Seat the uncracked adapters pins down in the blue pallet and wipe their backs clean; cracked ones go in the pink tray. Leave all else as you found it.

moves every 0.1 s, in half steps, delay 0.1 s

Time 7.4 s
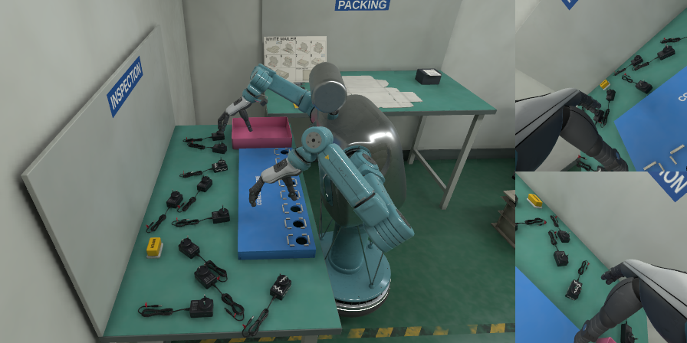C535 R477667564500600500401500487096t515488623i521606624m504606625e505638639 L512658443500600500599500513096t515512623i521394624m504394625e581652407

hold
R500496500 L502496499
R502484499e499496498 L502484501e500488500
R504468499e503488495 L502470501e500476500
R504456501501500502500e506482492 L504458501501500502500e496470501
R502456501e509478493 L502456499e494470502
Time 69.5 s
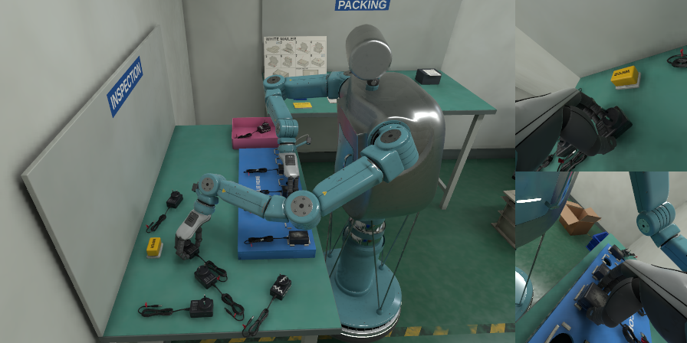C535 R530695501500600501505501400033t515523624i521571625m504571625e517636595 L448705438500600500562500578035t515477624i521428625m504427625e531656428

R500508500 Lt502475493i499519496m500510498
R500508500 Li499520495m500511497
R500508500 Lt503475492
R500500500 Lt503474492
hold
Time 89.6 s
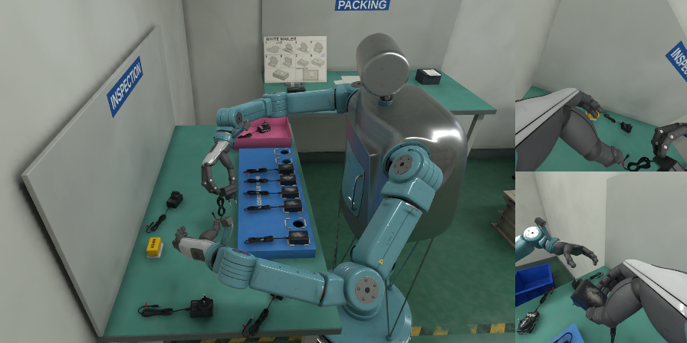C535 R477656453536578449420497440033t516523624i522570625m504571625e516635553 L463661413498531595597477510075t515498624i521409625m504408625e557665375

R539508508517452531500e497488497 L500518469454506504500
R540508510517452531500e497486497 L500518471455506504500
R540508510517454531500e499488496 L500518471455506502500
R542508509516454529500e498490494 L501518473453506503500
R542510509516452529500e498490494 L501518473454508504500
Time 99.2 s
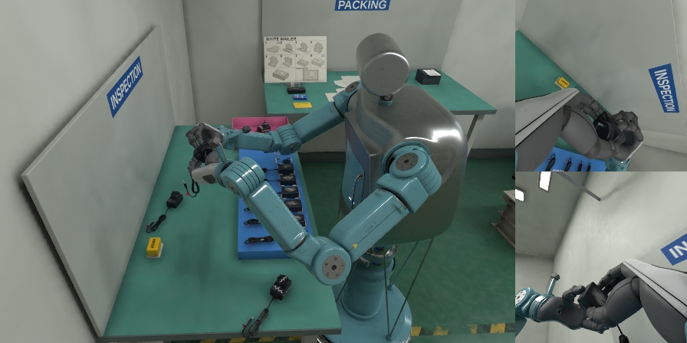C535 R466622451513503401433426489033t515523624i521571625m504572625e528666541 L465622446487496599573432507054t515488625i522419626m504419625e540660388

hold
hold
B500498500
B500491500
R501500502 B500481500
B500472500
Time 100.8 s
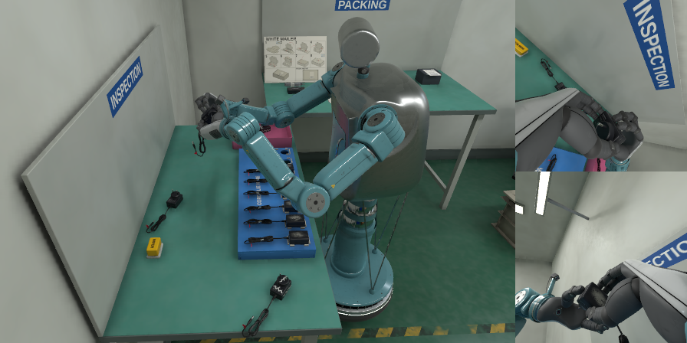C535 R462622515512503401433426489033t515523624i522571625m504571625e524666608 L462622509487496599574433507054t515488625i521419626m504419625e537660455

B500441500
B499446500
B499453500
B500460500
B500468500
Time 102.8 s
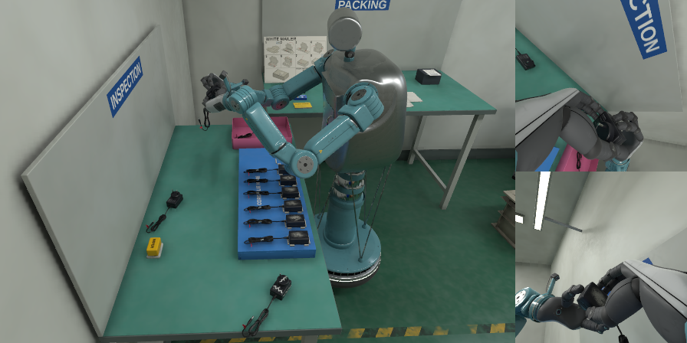C535 R460621554512503401433426489033t516523624i522571625m504571625e522665643 L461621548487496599573433507058t515490625i521417625m504417625e535659490

R508516529512496507500 L505512449496502501500t500509500i500492500m500492500
R518524522524492512500 L496524439481508505500t500507500i500494500m500494500
R527530509533486516500 L483534447465516510500
R534534501539484520500 L475540463456522514500
R535536499541484520500 L471542479452524515500
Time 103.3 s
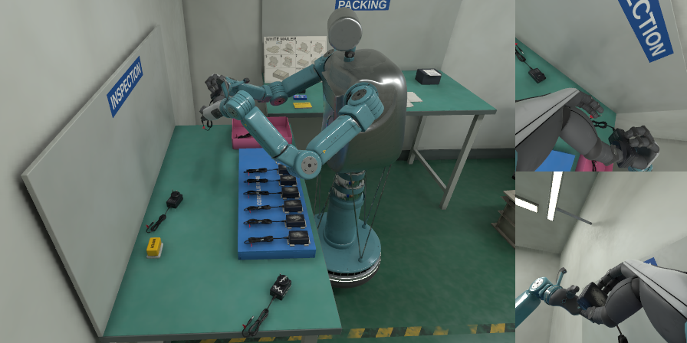C535 R464626558517520404440424473033t516523624i522571625m505571625e521663651 L460626537493509599576436511073t515497625i521410626m504410625e536656485

R536536496541484520500 L469542486452524515500
R538534496541484520500e483454528 L470542488452524513500t500499500
R538536494541484522500e484452523 L472544487450522514500
R538534494541484522500 L472542489450522516500
R538536494541484520500 L471544491450524516500
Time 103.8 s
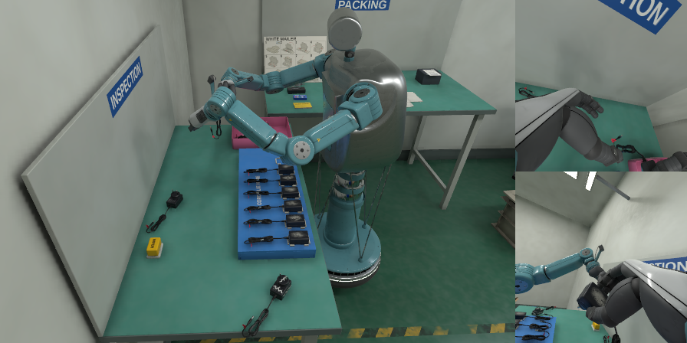C535 R475639557522561424463433435033t516523624i522571625m505571625e516649660 L452641531511555583588456518073t515497625i521409626m504410625e529642487

R538536494541484520500 L471544491450524516500
R538536494541484520500 L473544491452522515500
R539536491541486520500 L473544491452522515500
R541538491541486520500 L473546491450524516500
R539538491541484522500 L474546495450524516500
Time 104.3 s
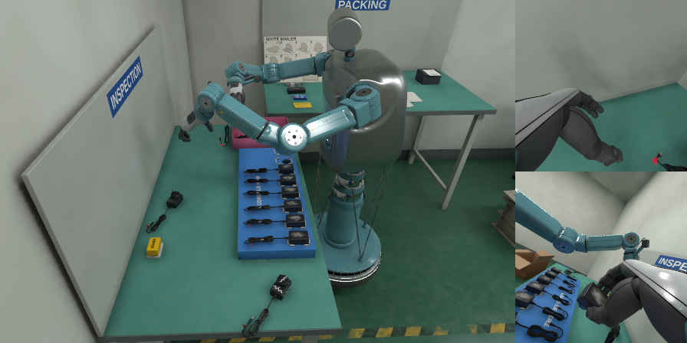C535 R485650557517588456485458411033t516523624i522571625m505571625e512639659 L444654527516587547596475513072t515497625i521409626m504410625e524637493

R539538491541484522500e489456476 L475548492452522515500
R543540492539484520500e491458474 L475548492452522515500
R552546492536486519500e493464473 L475550492452524515500
R563552495534488518500 L476550494452524515500
R572552499524492510500 L476550494452524515500
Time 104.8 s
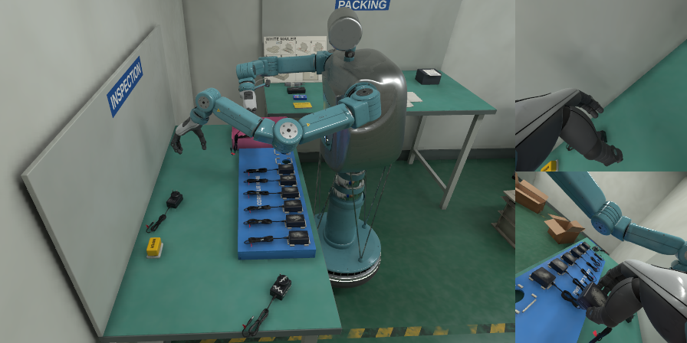C535 R496661556504599488502488401033t516523624i522571625m505571625e510630653 L438666524510599506600490500072t515497625i521409626m504410625e523637497

R579550501512496505500 L475550492452524515500
R582552502 L475554492450522516500
R580554503 L476558490452522515500
R571556503 L476568480456522512500
R563556503e505528503 L475576470461520511500
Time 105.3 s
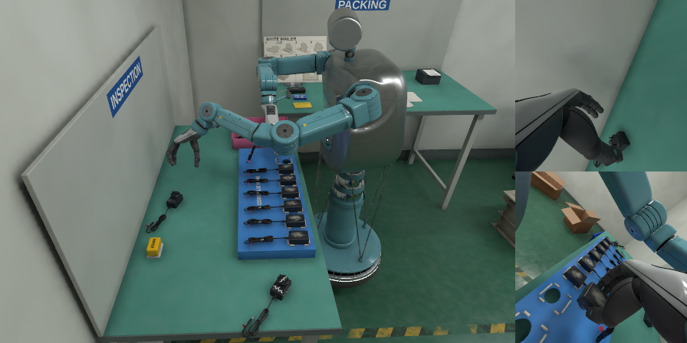C535 R518677557498600500506500400033t516523624i522571625m505571625e511635653 L430682519491590458598500479072t515497625i521409626m504410625e522644502

R548548501e504524499 L481570468475512509500
R534538501 L488552472489504505500
R519520501 L493528483
R506506500
L499500498
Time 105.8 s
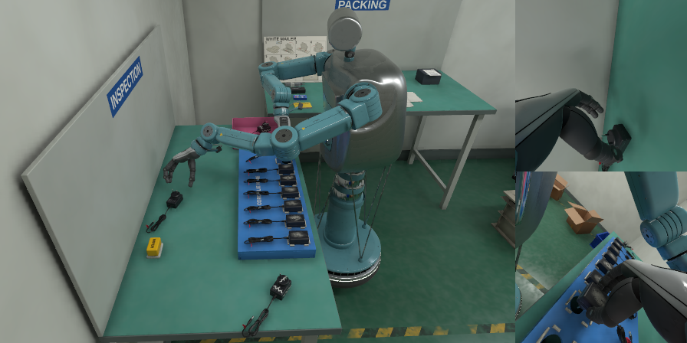C535 R527686558498600499506500400033t516523624i522571625m505571625e512639653 L426695512484582445596500472072t515497625i521409626m504410625e523648504

hold
hold
hold
hold
R500506500500498500500 L497516490t500499500i500502500m500503500
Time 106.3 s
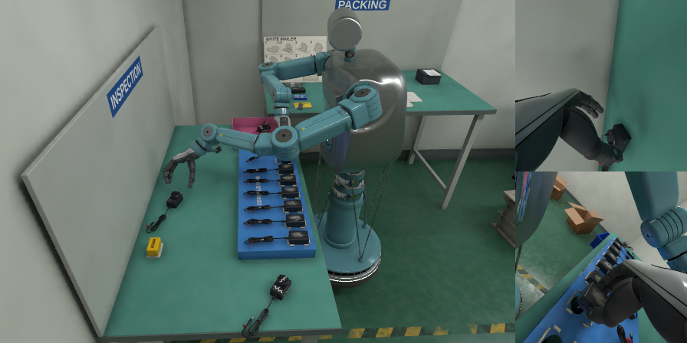C535 R527687558499600499506500400033t516523624i522571625m505571625e512639653 L426695512484582445596500472072t515497625i521409626m504410625e523648504

R498514501 L494532479500502500500t500493500i500504500m500505500
R499520502 L493540473t500491500i500504500
R501518502 L491538474t500497500i500504500m500505500
R500516500 L492534479t500497500i500505500m500505500
R500514500 L495528483t500498500
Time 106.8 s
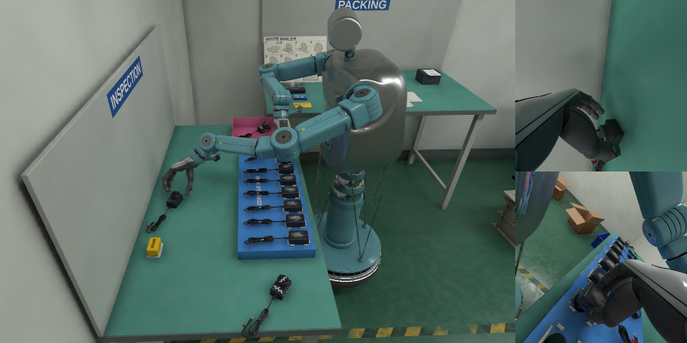C535 R527690558499600500506500400033t516523624i522571625m505571625e512642653 L424703506483582445596500471061t515491625i521414625m504415625e523650506

R500508500 L497516488t500498500i500501500m500501500
Lt501488499i500507500m500504500
R500500500m500491498 Lt500499500i500501500m500501500
Lt500490499i500508499m500504499
Lt499500500i500502500m500502500
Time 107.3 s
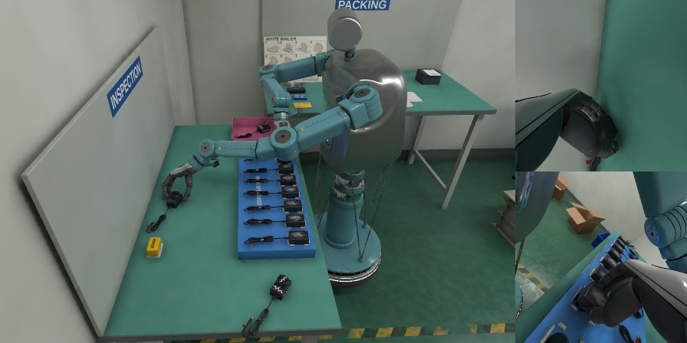C535 R527692558499600499507500400033t516523624i522571625m505571625e513643653 L424706504483582445596500471049t516484624i521420626m504420625e523651507

R500502500 Lt500493500i500508500m500508500
R500506500 Lt500490500i500511500m500511500
R500508500 Li500511500m500512500
R500510500 Lt500498500i500502500m500499500
R500510500 Lt501487497i500506498m500501499
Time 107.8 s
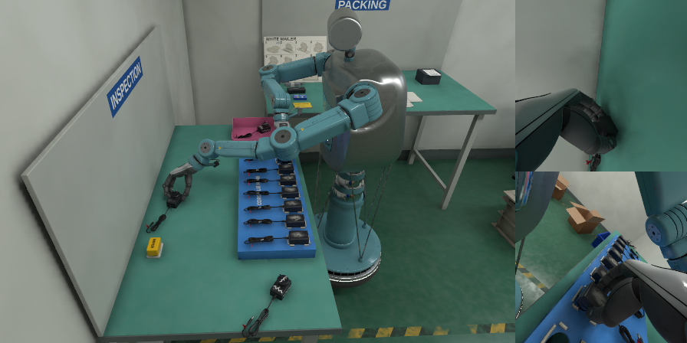C535 R527693558499600500507500400033t516523624i522571625m504571625e513643653 L423706504483582445596500471035t515479625i521429626m504428626e523651507

R500510500 Lt502475492i499512496m500504497
R500510500 Lt503472491i499517495m500508497
R500510500 Lt503472491i499520495m500511497
R500508500 Li500521494
R500506500 Lt502473491m501511497
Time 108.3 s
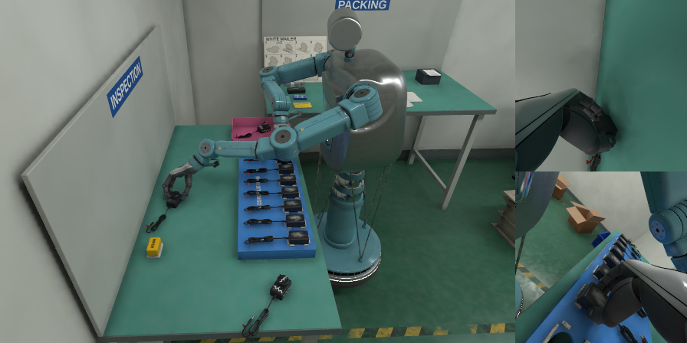C535 R527696558499600499506500400033t516523624i522571625m504571625e513645653 L424706504483582445596500471033t516476624i521428625m504427625e523651507

R500510500
R500500500
hold
hold
R500500500
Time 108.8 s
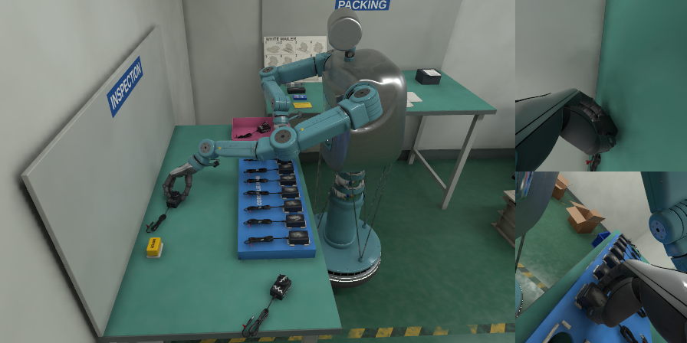C535 R527696558499600499507500400033t516523624i522571625m504571625e513645653 L424706504483582445596500471033t516476624i522429625m504428625e523651507

hold
hold
Rt501514497i499491498m500495499 L500474500
Rt500501500i500499500m500499500 L500444500502500499500
R500498500t500499500i500501500m500501500 L504414501510498499500
Rt500499500i500502500m500502500 L511400501520496497500
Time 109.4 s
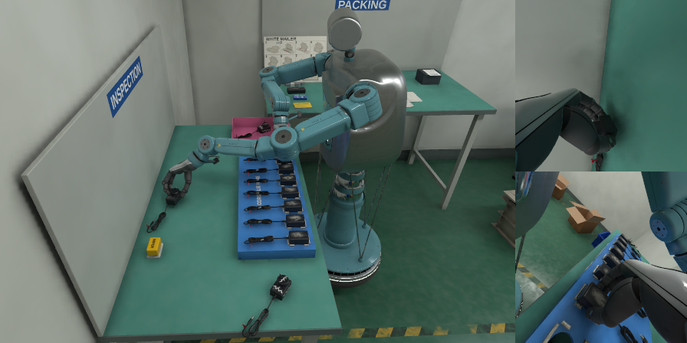C535 R527696558499600499507499400034t516522624i522571625m504571626e513645653 L424701504483582445596500471033t516476624i522429625m504428625e523649505

Rt500499500i500502500m500503500 L519410503533496493500
R500494500t500498500i500503500m500503500 L526430505547494491500
R500474500t500491500i500508500m500508500 L529450507553492490500
R496452499499502498500t500491500i500509500m500508500 L529462507555492489500
R478434496496512493500i499506500 L529466507555492489500
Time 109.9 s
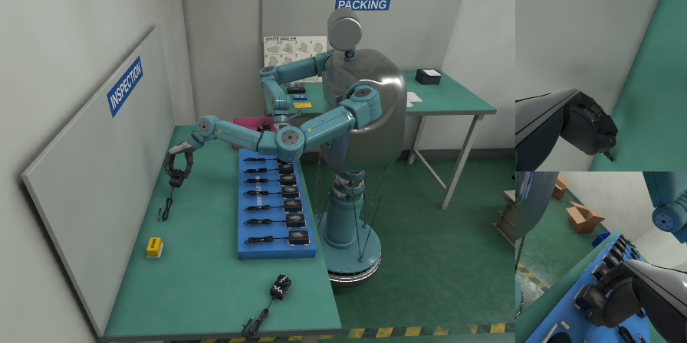C535 R527694558499600499507500400043t516518624i522576625m504576626e513644653 L429681507490596475597503476033t515476624i522429625m504428625e526643493

R458426491489526484500 L530468504553492490500
R441436487484538480500 L529470507553494490500e519500470
R432454486483542478500 L529472507553494490500
R430464486483544476500 L530472504555492489500
R430464486483546476500 L531474506555492489500
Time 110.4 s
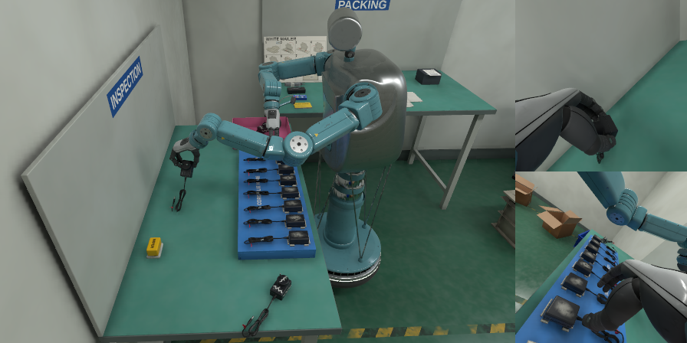C535 R514676554513598487477490403056t516511624i521582625m504582626e512640657 L438671511500596529599504485033t515476624i522429625m504428625e532645484

R430464486481546476500e502502506 L531472506553492490500
R430464486481544476500 L531474506553492490500
R432464486481544476500t499500500 L531476506555492489500
R432464486483546476500 L531476508555494489500
R432464486483546476500 L531476508553494490500
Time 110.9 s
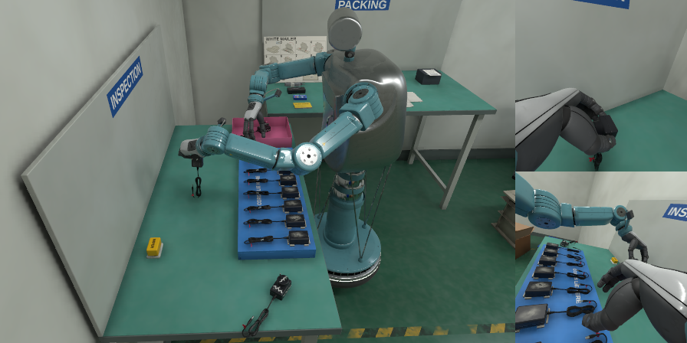C535 R496666549525589462437485424056t515511624i521582625m504582626e513641656 L447663514505569572600500494033t515476624i522429625m504428625e538652480

R434466485483544478500 L532478510553492490500
R434466485482544478500 L530478512553492490500
R434464485481546476500 L530478512553492490500
R434464487481546476500e495490474 L530478512554494491500
R436466486483546476500e496488470 L530480512552494492500
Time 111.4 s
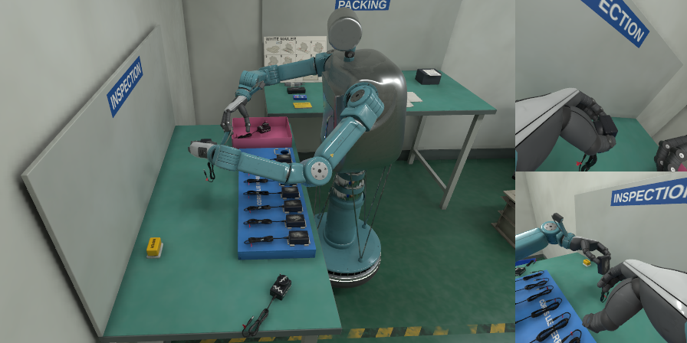C535 R478656545523576439409494459056t515511624i521582625m504582626e512641651 L455656518503527596600492499033t515476624i522429625m504428625e548664479

R436466485483546476500 L527482509545494492500t504472491
R438470480483544478500 L521486507535496492500
R448488462485538481500 L512492505520498497500
R462512444488530485500
R482526443493518491500e505496443
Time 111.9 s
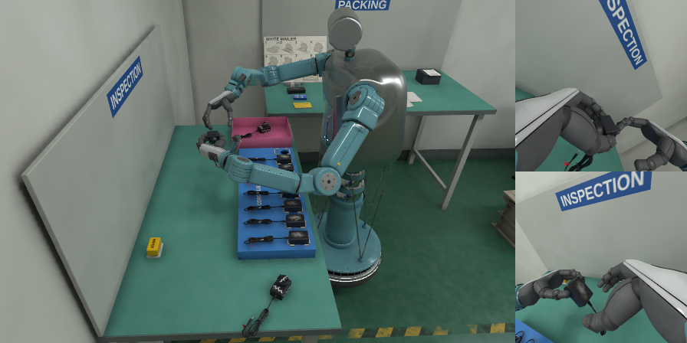C535 R463649539512563423401509493056t515511624i521582625m504582626e512639641 L460651520500496600599487500033t516476624i522429625m504428625e554671480

R497530453e502488462
R501518475e501490481
R502506491
hold
R502502499
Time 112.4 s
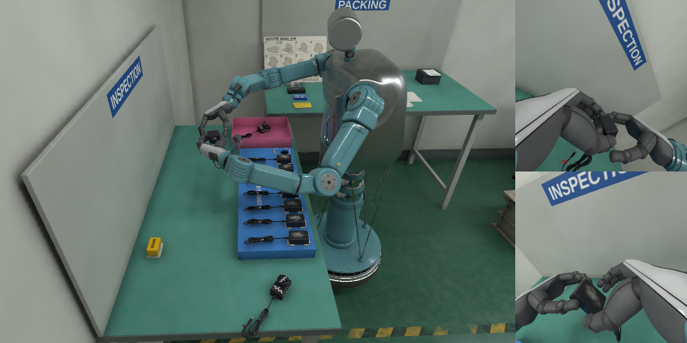C535 R460654529508560420401513500056t515511624i521582625m504582626e512638632 L460651520500496600599487500033t516476624i522429625m504428625e554671481

Rt500503500i500497500m500497500
R501500498498500501500t500508500i500492500m500491500
R501500498498502501500t500512500i500488500m500487500e499492502
R499500498t500511500i500488500m500487500
Rt500511500i500493500m500494500
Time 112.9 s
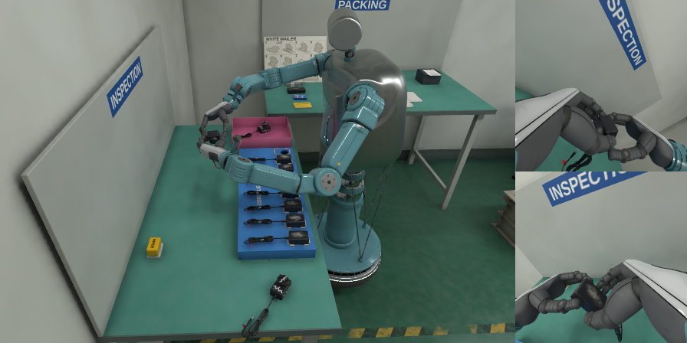C535 R461654528507559420401513501039t515519625i521573625m504573626e512637632 L460651520500496600599487500033t516476624i522429625m504428625e554671481

Rt500500499i500499500m500499499
Rt501511498i500494499m500496498
Rt502521494i500487496m500492496 B499499500
Rt503529491i499482494m500490496 B492495500
B481487500
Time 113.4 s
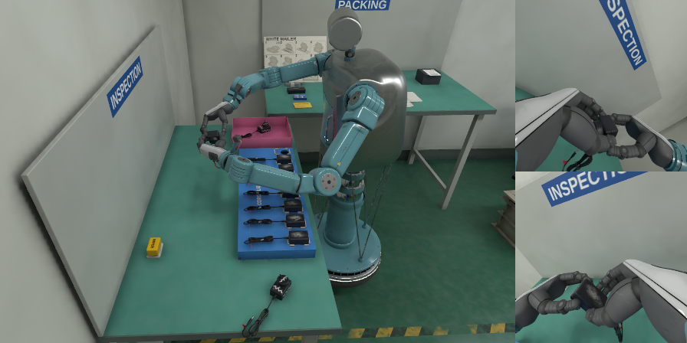C535 R461654528507560420401513501034t515521624i521570625m504570625e514637633 L460651520500496600599487500033t516476624i522429625m504428625e555671481

Rt503529492i499482495m500489497 B473481501
B474481501
Rt503528491 B483488501
hold
hold
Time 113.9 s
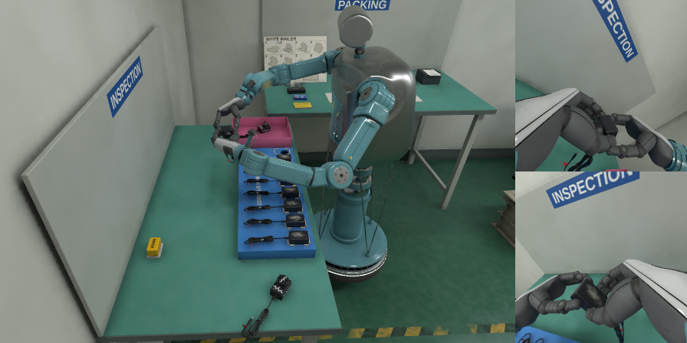C535 R472654537507559420401512501033t515522624i521570625m504570625e524637640 L472650529499496600599488500033t516476624i522429625m504428625e566671489

hold
hold
hold
hold
R500500500
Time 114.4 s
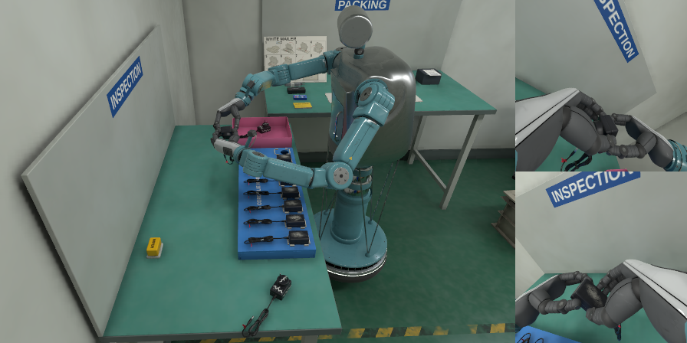C535 R471654536507560420401513501033t515522624i521570625m504570625e523637640 L471651528499496600599487500033t516476624i522429625m504428625e565671489

L500500500
hold
hold
R500498500 L500498500t501478494i499515496m500507498
R500496500e497488503 L500496500t500493498i500505499m500503499
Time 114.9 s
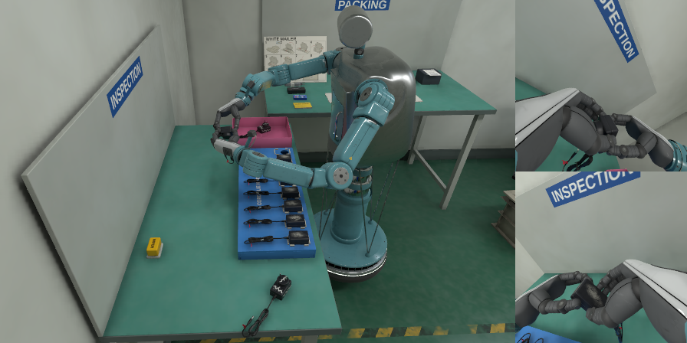C535 R471654536507560420401513501033t515522624i521570625m504570625e523637640 L471651528500496600599487500033t516476624i522429625m504428625e565671489

R500494500e497482503 L500496500t500501500i500499500m500499500
Re497484503 L500496500t500501500i500499500
R500496500 L500496500t500501500i500498500m500498500
R501496504500498500500e496484507 L501498496t500502500i500498500m500497500
R503492520503492503500t502528491i500481494e493476527 L501504473t500507500i500494500m500494500
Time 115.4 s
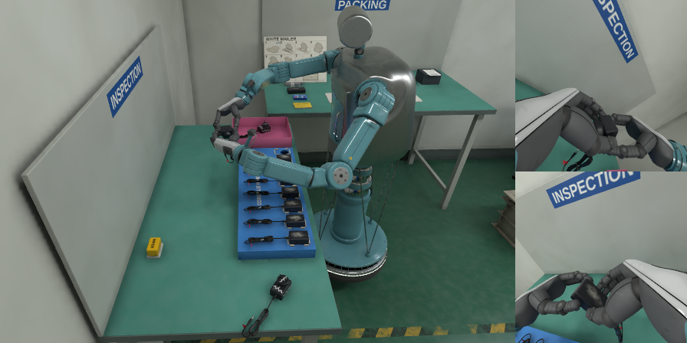C535 R471653536507560420401512501033t515522624i521570625m504570625e522634641 L471650528499496600599487500037t516479624i522426625m504427625e565671489

R504490538507484509500e491480544 L504510445498498499500t500513500i500489500m500489500
R510496543511472516500e493488550 L511514420490496494500t499517500i500485500m500485500
R516504537516460520500 L523514402479492491500t499514500i500487500m500486500
R520508534519454524500 L534516397470486488500m500492500
R522508533519452524500 L540518398464484483500
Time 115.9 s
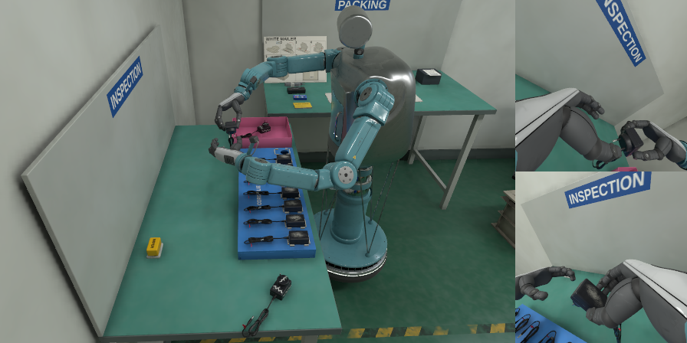C535 R475653546517568429403501477033t515522624i522570625m504570625e521629652 L474653509495507600598483506072t515496625i522410626m504409625e571664479

R522508533517452524500 L541518400462482481500t500501500
R521508532517452524500 L541520402462482481500
R521510532519454524500 L541520402462482481500
R521510532520454526500 L541518402462484481500
R524510533520452526500 L542518403461484480500
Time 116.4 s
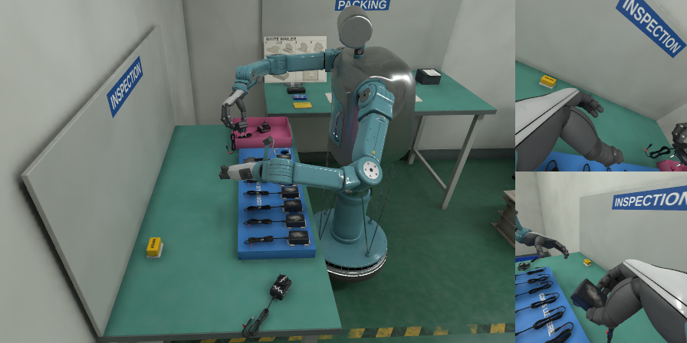C535 R481656555526584452422488438033t515522624i522570625m504570625e521630658 L485660482483542589591473530075t515498625i522408625m504408625e584652467

R524510533519452524500 L542522403461482480500
R523510531519452524500e499494504 L540522404460482482500e539446477
R523510531517452524500e499490504 L540520404460482482500
R524510533518452526500 L540520404462482481500
R526512532520454526500 L538522404462484481500
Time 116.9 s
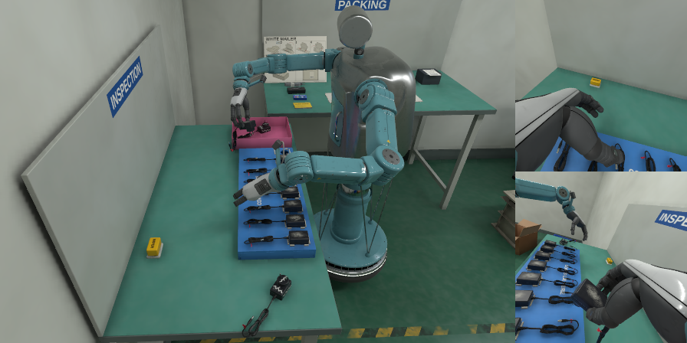C535 R487659565521595477460487409033t515522624i522570625m504570625e521629659 L496666455480573565579473554075t515498625i522408625m504408625e593638460

R527512532519454524500 L538522404462484481500
R531514531519454524500 L540522404462482481500
R551526527516460520500 L539522406460482482500
R573542524512468515500 L539524406459482480500
R586552518508482508500 L539526406461482480500
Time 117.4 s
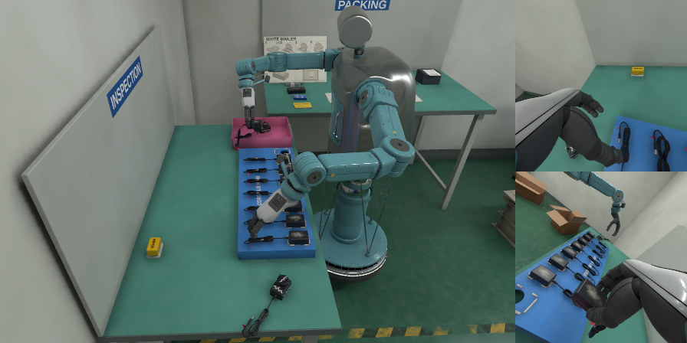C535 R497665574505600498500498400033t515522624i522570625m504570625e521630664 L507673428487594532565484574075t515498625i522408625m504408625e596632459

R591558508 L535528407462482481500
R588562505500500500500 L531542417465484485500
R580566503 L527558430472488487500
R561560502 L517564458481492491500
R542546501 L505558482
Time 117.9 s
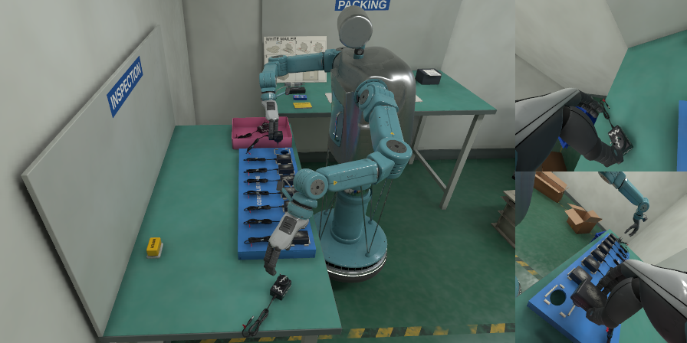C535 R517680576502600500505500400033t515522624i522570625m504570625e523637670 L516683407498600504553498584075t515498625i522408625m504408625e594635460

R523526502 L501536496
hold
L499500502
hold
hold
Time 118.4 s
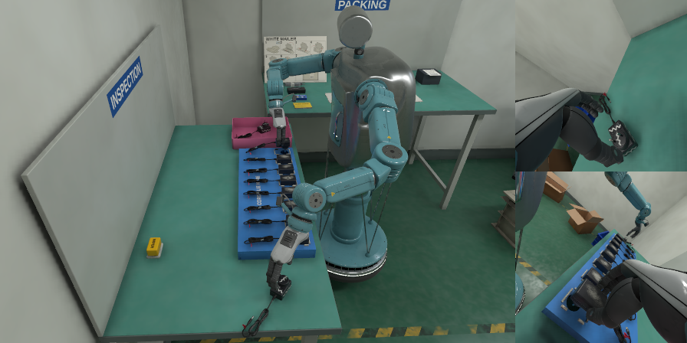C535 R523686576502600500505500400033t515522624i522570625m504570625e525640672 L517691404500600500552500585075t515498625i522408625m504408625e593638460

hold
R500506500 L500520500
R500514500499500502500 L500538500
R500518500 L500550500
R500518500 L500548500
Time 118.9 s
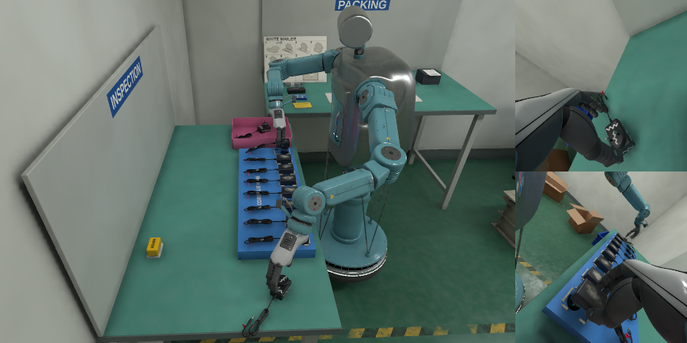C535 R523688576501600500505500400033t515522624i522570625m504570625e525642672 L516696404500600500552500585075t515498625i522408625m504408625e593642461

R500516500 L500542500
R500514500 L500534500
L500520500
hold
hold
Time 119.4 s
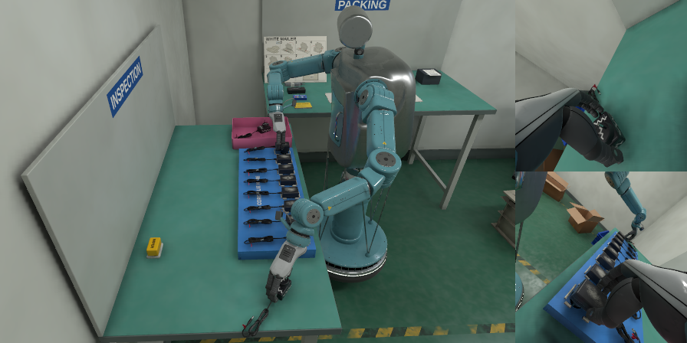C535 R523691576501600500505500400033t515522624i522570625m504570625e525643672 L516705405500600500552500585075t515498625i522408625m504408625e591646463

R500500500
hold
hold
Lt500496500i499504500m500504500
R500504500 Lt500491500i499510500m500510500
